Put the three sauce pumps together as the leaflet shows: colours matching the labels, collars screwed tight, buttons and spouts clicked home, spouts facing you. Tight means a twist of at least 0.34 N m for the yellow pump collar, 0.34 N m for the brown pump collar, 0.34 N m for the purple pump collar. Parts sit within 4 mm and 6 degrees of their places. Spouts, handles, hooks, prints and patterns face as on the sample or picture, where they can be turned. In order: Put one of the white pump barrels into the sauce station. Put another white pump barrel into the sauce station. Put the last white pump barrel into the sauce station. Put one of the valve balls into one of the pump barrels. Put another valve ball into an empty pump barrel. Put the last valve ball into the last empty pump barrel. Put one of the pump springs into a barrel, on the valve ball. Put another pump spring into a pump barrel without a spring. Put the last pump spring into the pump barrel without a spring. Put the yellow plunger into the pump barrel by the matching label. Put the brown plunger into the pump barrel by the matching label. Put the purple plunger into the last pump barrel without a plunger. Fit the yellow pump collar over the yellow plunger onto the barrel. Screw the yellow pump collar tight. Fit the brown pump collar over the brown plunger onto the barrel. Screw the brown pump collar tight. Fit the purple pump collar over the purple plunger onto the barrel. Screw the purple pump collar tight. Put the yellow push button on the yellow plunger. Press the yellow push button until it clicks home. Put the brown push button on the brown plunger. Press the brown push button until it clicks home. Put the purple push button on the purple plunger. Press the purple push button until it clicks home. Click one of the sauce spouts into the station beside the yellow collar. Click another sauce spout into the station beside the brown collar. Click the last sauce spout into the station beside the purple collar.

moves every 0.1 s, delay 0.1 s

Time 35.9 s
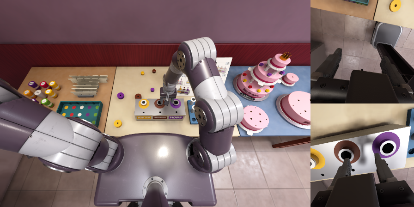C561 R522683352499600501600501499057e532562323 L393643287500600500600500499094e435533271 E500562

R558503497
R558504497
R557505497
R557506496500499499500
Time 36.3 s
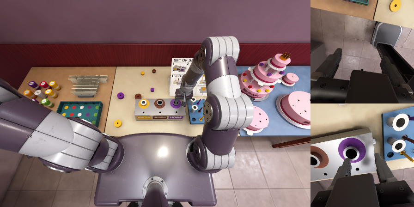C561 R546684351499600501600501499057e548562324 L393643287500600500600500499094e435533271 E500562

R554506497
R543508498
R530509498
R516506499
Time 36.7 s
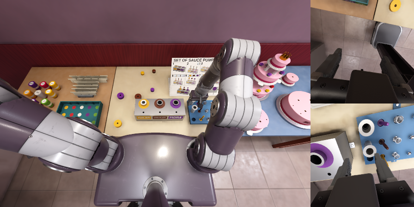C561 R565687350499600501600501500057e560566324 L393643287500600500600500499094e434533272 E500562

hold
hold
hold
R500508499
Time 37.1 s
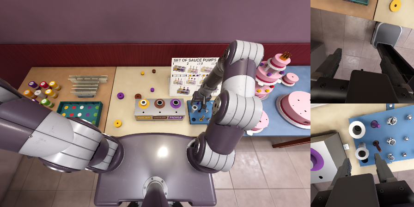C561 R568688350500600501600500500057e561566325 L393643287500600500600500499094e435533271 E500562

R500517499
R500521499
R500519499
R499515499
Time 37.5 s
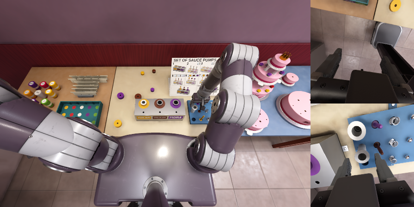C561 R568695350500600500600500500057e562573328 L393643287500600500600500499094e435533271 E500562

R500511499
R500506499
hold
hold
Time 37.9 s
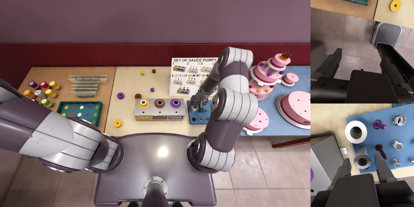C561 R568700350500600501600500500057e562576329 L393643287500600500600500499094e435533271 E500562

hold
R500499499500500500478
hold
hold
hold
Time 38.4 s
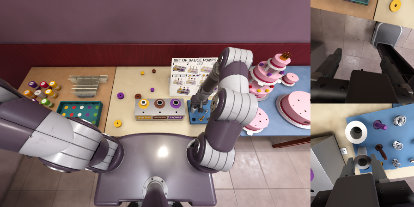C561 R568700350500600500600500500039e562575329 L393643287500600500600500499094e435533271 E500562

R500493500
R500482499
R500471499
R499464498
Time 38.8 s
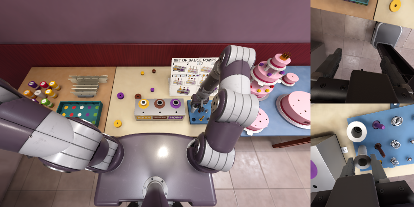C561 R567693350500600501600500500039e561570326 L393643287500600500600500499094e435533271 E500562

R494458499
R486454500
R476455501
R466462502
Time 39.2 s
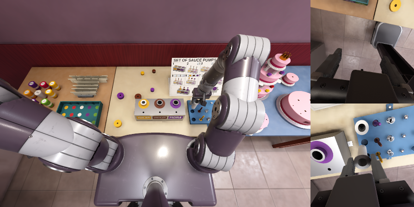C561 R562675350501600501600499500039e555556318 L393643287500600500600500499094e435533272 E500562

R458471503
R452480503
R449487503
R447493503
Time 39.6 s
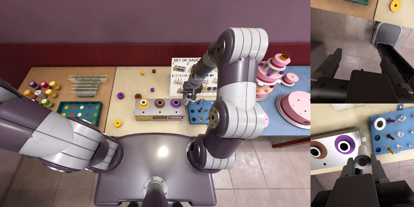C561 R543665352501600501600499500039e544550313 L393643287500600500600500499094e435533272 E500562

R446498503
R446500503
R446501503
R447501504
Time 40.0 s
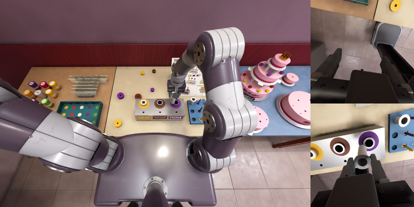C561 R520665353501600500600499500039e531551314 L393643287500600500600500499094e435533271 E500562

R455504503
R467506502
R480506501
R492503500
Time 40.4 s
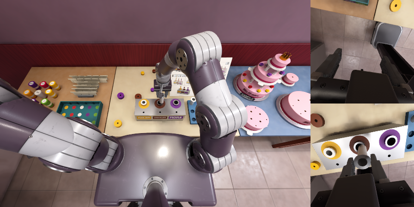C561 R506667355500600500600500500039e523555315 L394643287500600500600500499094e435533271 E500562

hold
hold
hold
hold
R501504499
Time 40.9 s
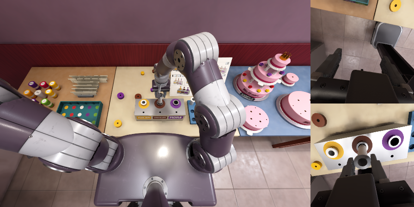C561 R505667355500600500600500500039e523555315 L393643287500600500600500499094e435533272 E500562

R501508499
R501512499
R501516499
R501522499
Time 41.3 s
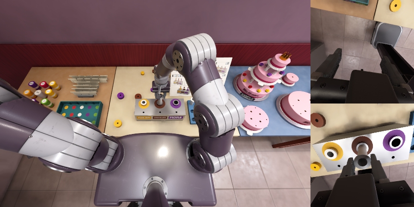C561 R505671355500600500600500500039e522558318 L393643287500600500600500499094e435533272 E500562

R501525499
R501527500
R501526500
R501522499
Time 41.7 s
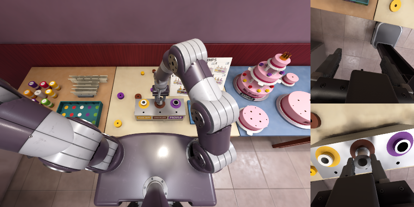C561 R505683355500600500600500500039e520566323 L393643287500600500600500499094e435533271 E500562

R501516499
R501508499
R501502499
hold
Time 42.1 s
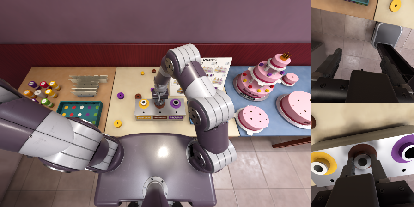C561 R505688355500600500600500500039e519569325 L393643287500600500600500499094e435533271 E500562

hold
R501500499500500500510
R501500499500500500509
hold
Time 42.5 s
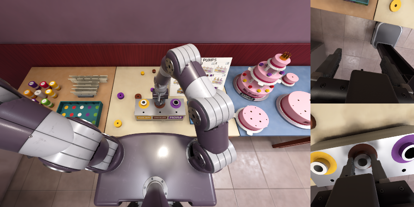C561 R505688355500600500600500500049e519569325 L393643287500600500600500499094e435533271 E500562

hold
R502498499500500500509
R507490500
R515483502
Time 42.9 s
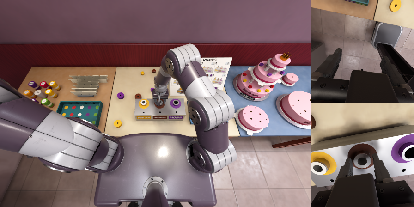C561 R506687355500600500600500500057e520568324 L394643287500600500600500499094e435533271 E500562

R530483505
R545488507
R552494509
R554499509
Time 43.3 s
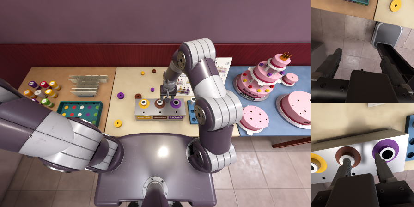C561 R522682358499600500600501500057e531564325 L394643287500600500600500499094e435533272 E500562

R554502509
R554504509
R554504509
R554505509
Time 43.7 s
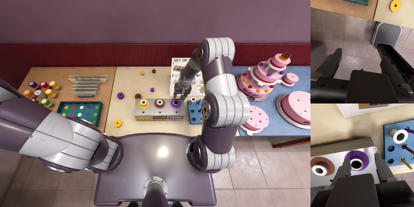C561 R544683362499600500600501500057e545565327 L393643287500600500600500499094e435533271 E500562

R554507509
R551508509
R540509507
R528509504
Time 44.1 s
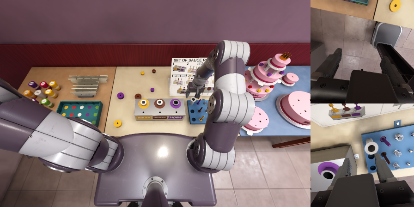C561 R564687365499600500600501500057e557570329 L393643287500600500600500499094e435533271 E500562

R514505502
hold
R500500499
hold
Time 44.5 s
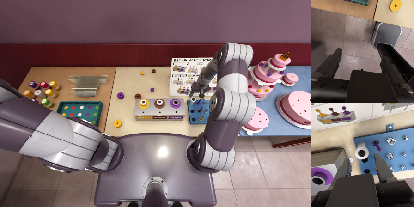C561 R568688366500600500600500500057e560572330 L393643287500600500600500499094e435533271 E500562

R500501499
R500508499
R499516499
R499520499
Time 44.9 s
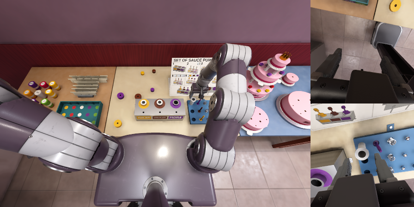C561 R568692366500600500600500500057e560574331 L393643287500600500600500499094e435533271 E500562

R500519500
R500515500
R500510499
R500505499
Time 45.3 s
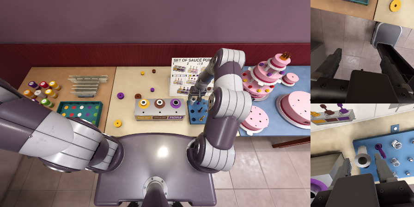C561 R567699366500600500600500500057e560580333 L393643287500600500600500499094e435533271 E500562

hold
hold
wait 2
R500499499500500500478
hold
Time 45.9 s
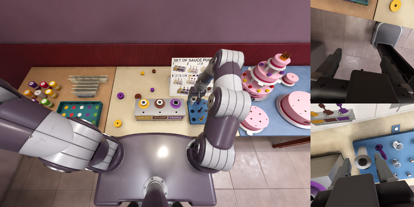C561 R567699366500600500600500500056e560580333 L393643287500600500600500499094e435533271 E500562

hold
hold
R501498499
R501489499
R500477499
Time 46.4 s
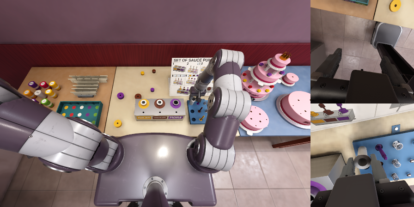C561 R568699366500600500600500500039e560579333 L393643287500600500600500499094e435533271 E500562

R499467499
R497462498
R490458495
R481456492
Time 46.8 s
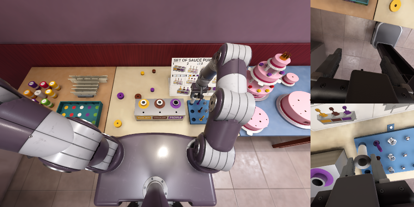C561 R567685366500600501600500500039e558567327 L393643287500600500600500499094e435533271 E500562

R472460489
R464465487
R459472485
R456478484
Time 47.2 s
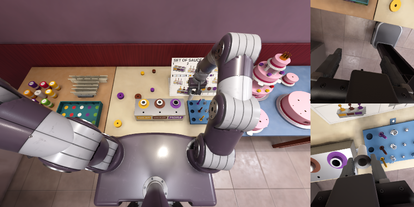C561 R554669362501600501600499500039e548554319 L393643287500600500600500499094e435533272 E500562

R455485484
R457492485
R469503489
R482511493e489503507 Le500501500
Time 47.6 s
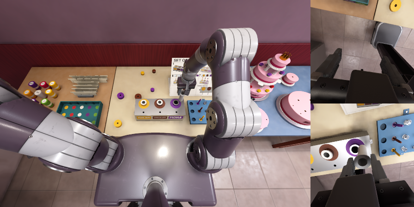C561 R536664356501600501600499500039e539551314 L393643287500600500600500499094e435533272 E500562

R493510497
hold
hold
hold
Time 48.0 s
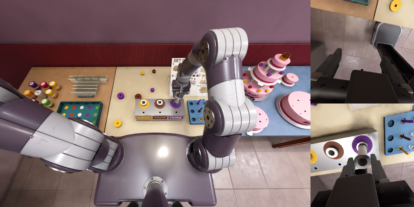C562 R533667355500600500600500500039e538552316 L393644287500600500600500499094e435533271 E500562

hold
R500499499
hold
R500499499
hold
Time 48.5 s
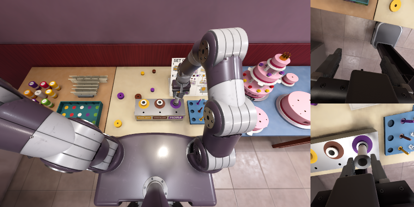C561 R533667355500600500600500500039e538552316 L393644287500600500600500499094e435533271 E500562

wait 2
R501503499
R501507499
R501512499
R501515500
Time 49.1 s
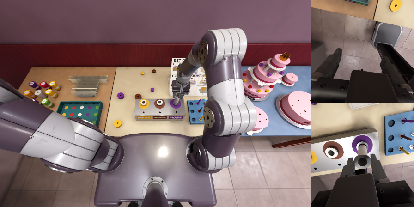C561 R533669355500600500600500500039e538554318 L393644287500600500600500499094e435533271 E500562

R501520499
R501525499
R500528499
R500528499
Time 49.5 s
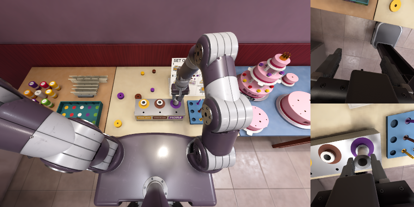C561 R533679355500600500600500500039e537561324 L393644287500600500600500499094e435533271 E500562

R501523500
R501518499
R501509499
R500502499
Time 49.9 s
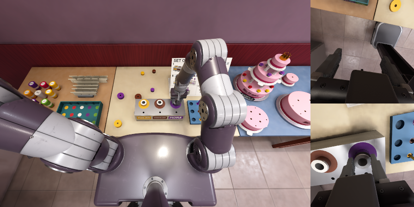C561 R533689354500600500600500500039e537567327 L393644287500600500600500499094e435533271 E500562

hold
hold
R501499499500500500510
R501499499500500500509
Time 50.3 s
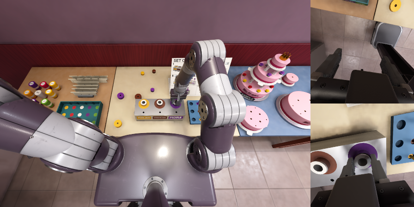C561 R533689355500600500600500500041e537567327 L393644287500600500600500499094e435533271 E500562

hold
hold
R501498499
R505491498
R512485496
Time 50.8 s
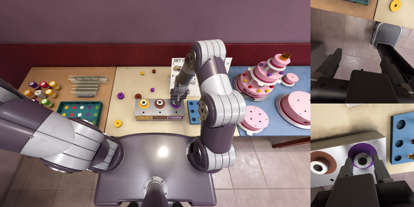C561 R533688354500600500600500500048e537566327 L393644287500600500600500499094e435533271 E500562

R526487492
R540494488
R548500486
R550504485
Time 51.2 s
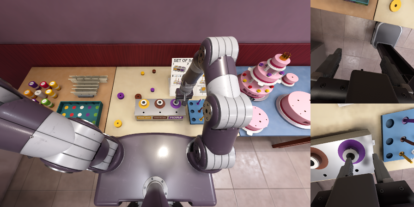C561 R546684351500600501600500500048e548562324 L393644287500600500600500499094e435533272 E500562

R549508485
R549509485
R548510485
R549510485
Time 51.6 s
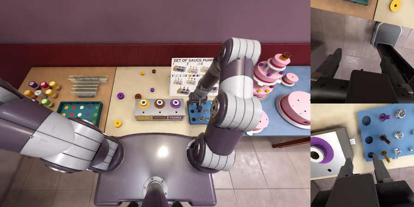C561 R566687345500600500600500500048e562564322 L393644287500600500600500499094e435533271 E500562

R549511485500500500500
R549511485
R548513485
R547514486
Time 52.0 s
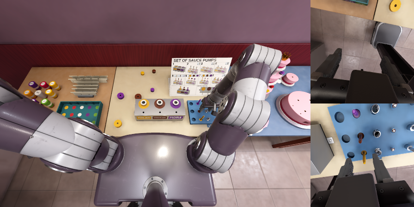C561 R586692339499600500600501500048e578569319 L393644287500600500600500499094e435533271 E500562

R546517487
R542520487
R530521490
R518519495
